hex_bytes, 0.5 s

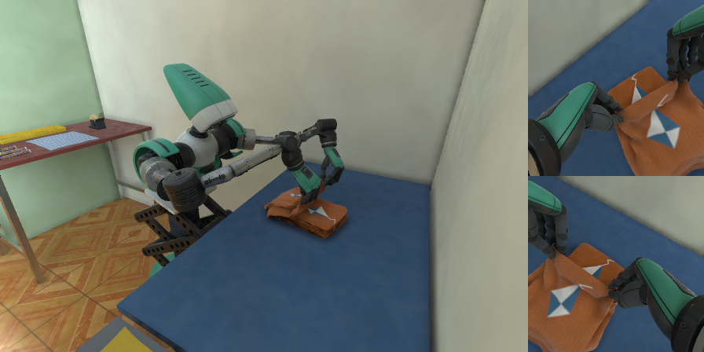R 151 456 842, -7 94 35, 86 23 -46, 0, tips 16 39 124, 22 53 126, 2 49 124, -13 47 121, -28 49 109. L 240 456 962, -35 94 -3, -69 -24 68, 0, tips 15 -39 125, 22 -54 127, 1 -54 126, -12 -47 122, -27 -49 109. Base. Camera 585, 0 41 91, 100 -1 0

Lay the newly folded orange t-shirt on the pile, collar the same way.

77C9DD91288484384CFFF80080080080080080080080080080080080080080080077C61D8FD77A83C7B5FFF800800800800800800800800800800800800800800800800800800
